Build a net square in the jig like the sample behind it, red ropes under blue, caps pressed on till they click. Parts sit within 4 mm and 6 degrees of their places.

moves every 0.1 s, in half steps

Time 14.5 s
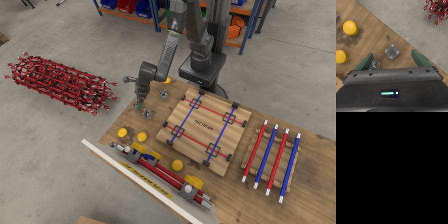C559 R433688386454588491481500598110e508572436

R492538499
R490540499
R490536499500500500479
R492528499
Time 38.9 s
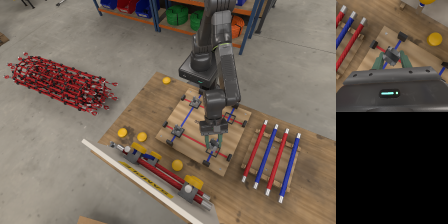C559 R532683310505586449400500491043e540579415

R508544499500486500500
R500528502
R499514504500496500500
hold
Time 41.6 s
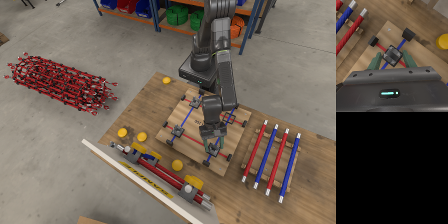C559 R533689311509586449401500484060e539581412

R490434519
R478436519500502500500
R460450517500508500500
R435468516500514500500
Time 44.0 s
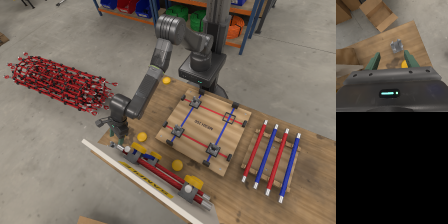C559 R411683323460585466436500577068e493596407

R452514500498514502500
R472506501
R486502502500504500500
R496498500
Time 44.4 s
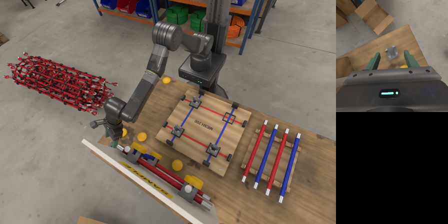C559 R405684323458585468440500580068e489601404

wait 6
R502498502
hold
hold
hold
R500508498
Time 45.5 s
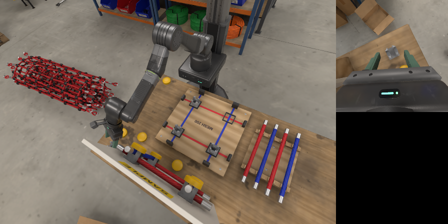C559 R405685323458585468440500580068e489601404

R498518496
R493530495
R491536495
R491538495
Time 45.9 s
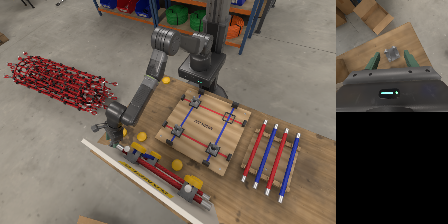C559 R404692321458585468440500580068e487605402

R493536495
R496526497
R498516498
R498506500
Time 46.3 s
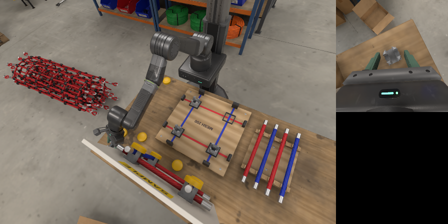C559 R403698320458585468440500580068e486609400

hold
hold
R502498500500500502460
R502498500500500502460
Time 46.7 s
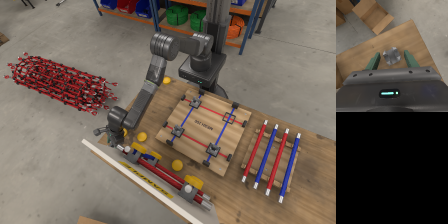C559 R402698320457585468440500580068e486610400

R502500502500500500460
hold
hold
hold
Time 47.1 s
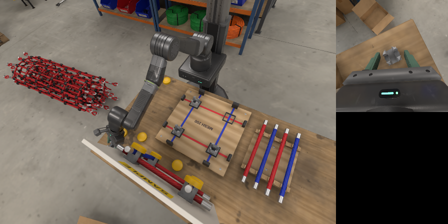C559 R402698320457585468440500580062e486610399

hold
R500498502500500500474
hold
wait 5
R502480500500498500500
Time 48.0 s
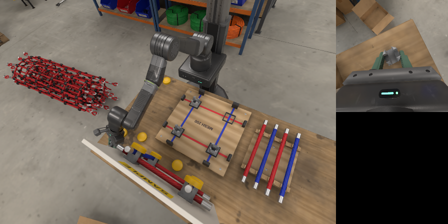C559 R402698320458585468440500580043e486610400

R504460500500496500500
R506436501498488500500
R510420501500482500500
R525422505500480500500
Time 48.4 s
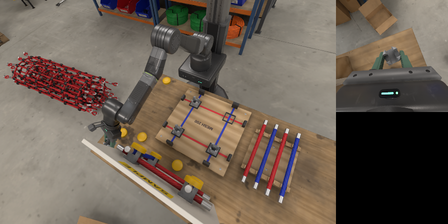C559 R404683320461585464432500573043e487604403

R545434508500480500500
R570454513500478500500
R591476517500476500500
R605490521500474500500
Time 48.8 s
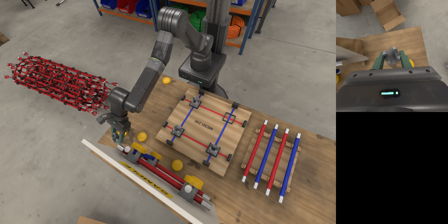C559 R421675323467584457420500560043e496592411

R612496522500472498500
R612498524502472498500
R614500524502474500500
R614498522500474500500
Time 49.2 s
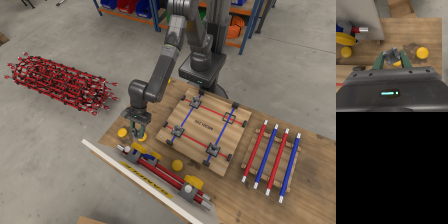C559 R446675328477585452410499543043e507581419

R614498522500472498500
R612498524500472498500
R612498524500472500500
R614498524500472500500
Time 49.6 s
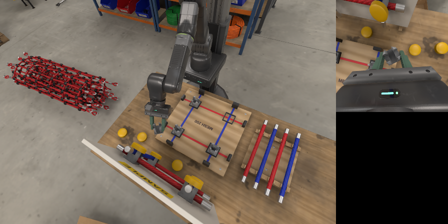C559 R471675333488584448403500522043e517573428

R614500524500472498500
R612500524500472498500
R612498524502474500500
R614498524502474500500
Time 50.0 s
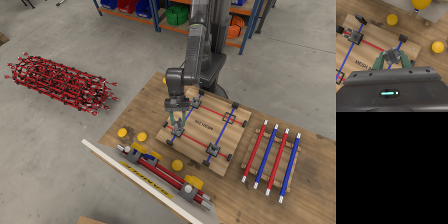C559 R496675338499585447400500502043e526569435

R614498526500472500500
R612498526500472498500
R612498526500472498500
R612498524500472498500
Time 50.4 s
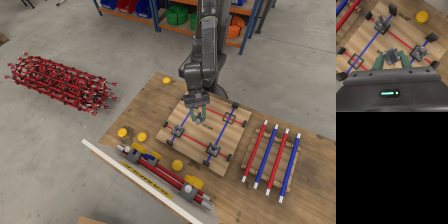C559 R521675343510585448402500481043e533566442

R612498524500472500500
R612498526500472500500
R612500526500472498500
R606504523500474498500
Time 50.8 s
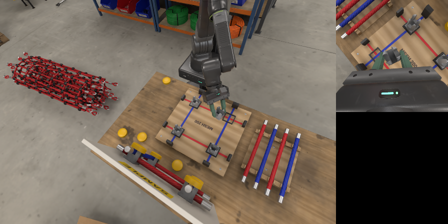C559 R546675349521585451408500461043e539564447

R595514522500476498500
R573532517502478498500
R548550512500480500500
R525556505500484500500
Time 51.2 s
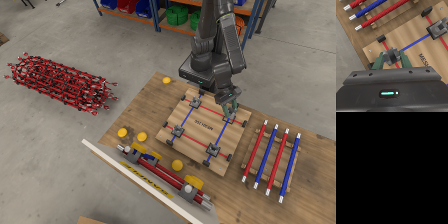C559 R560684352528585455416500447043e543566444

R510548503500488500500
R500532502500492500500
R498516502500496500500
R498506502
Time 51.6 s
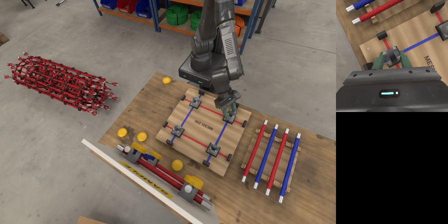C559 R561690352530585457418500442043e544568437

hold
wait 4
R496498502
hold
hold
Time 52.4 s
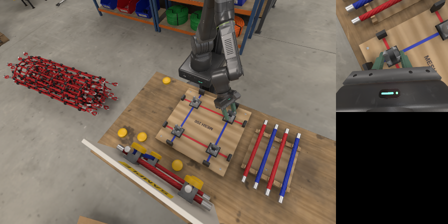C559 R561690352530585457418500442043e544568437

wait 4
R498502500
R498506502500498500500
R498508502
R498508502
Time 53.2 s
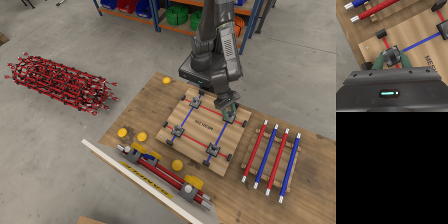C559 R561692352531585457419500442043e544568436

R498508502
R498508502500500500517
hold
hold
